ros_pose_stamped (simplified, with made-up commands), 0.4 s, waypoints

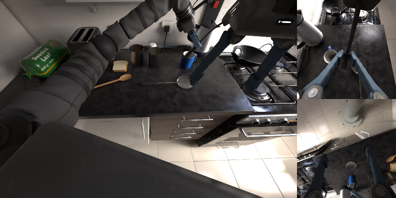R 327 -94 1218, 0 0 -100, -16 99 0, 124. L 690 -44 1128, 28 -56 -78, -95 -25 -16, 17. Camera 88 23 1416, 54 18 -82, 32 -95 0
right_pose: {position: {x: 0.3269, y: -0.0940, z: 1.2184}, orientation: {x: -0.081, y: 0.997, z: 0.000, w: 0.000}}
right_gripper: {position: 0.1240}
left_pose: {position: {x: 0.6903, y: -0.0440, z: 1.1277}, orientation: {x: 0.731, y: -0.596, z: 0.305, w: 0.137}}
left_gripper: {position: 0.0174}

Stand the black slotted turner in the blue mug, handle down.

right_pose: {position: {x: 0.3270, y: -0.0940, z: 1.2184}, orientation: {x: -0.081, y: 0.997, z: 0.000, w: 0.000}}
left_pose: {position: {x: 0.7528, y: -0.0465, z: 1.1389}, orientation: {x: 0.681, y: -0.544, z: 0.446, w: 0.202}}
left_gripper: {position: 0.0002}
